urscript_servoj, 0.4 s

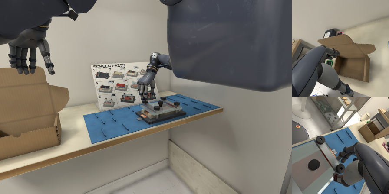R joints 48 14 -40 71 75 -97 -77, 528 -59 91, 0 0 -100, -43 91 0, 35, tips 14 21 124, 24 72 126, 6 72 126, -10 40 66, -22 39 60. L joints 31 60 -14 128 41 -111 65, 463 375 267, 0 0 -100, -81 -58 0, 96, tips 15 12 123, 21 -106 124, 4 -106 125, -13 -107 122, -28 -104 102. Torso joints 759. Camera -114 298 301, 85 -45 -27, -48 -88 -3
servoj([0.8349, 0.2519, -0.6976, 1.2414, 1.3143, -1.6920, -1.3434]) # right
rq_move(161) # right
set_thumb([0.014, 0.021, 0.124]) # right
set_index([0.024, 0.072, 0.126]) # right
set_middle([0.006, 0.072, 0.126]) # right
set_ring([-0.010, 0.040, 0.066]) # right
set_little([-0.022, 0.039, 0.060]) # right
servoj([0.5461, 1.0439, -0.2374, 2.2368, 0.7152, -1.9366, 1.1312]) # left
rq_move(0) # left
set_thumb([0.015, 0.012, 0.123]) # left
set_index([0.021, -0.106, 0.124]) # left
set_middle([0.004, -0.106, 0.125]) # left
set_ring([-0.013, -0.107, 0.122]) # left
set_little([-0.028, -0.104, 0.102]) # left
set_torso([0.759])

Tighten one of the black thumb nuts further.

servoj([0.9880, 0.1817, -0.9114, 0.9637, 1.4462, -1.6856, -1.6483]) # right
rq_move(162) # right
set_thumb([0.015, 0.021, 0.124]) # right
set_index([0.024, 0.071, 0.126]) # right
set_ring([-0.010, 0.041, 0.067]) # right
set_little([-0.021, 0.039, 0.060]) # right
servoj([0.5477, 1.0435, -0.2369, 2.2371, 0.7171, -1.9384, 1.1312]) # left
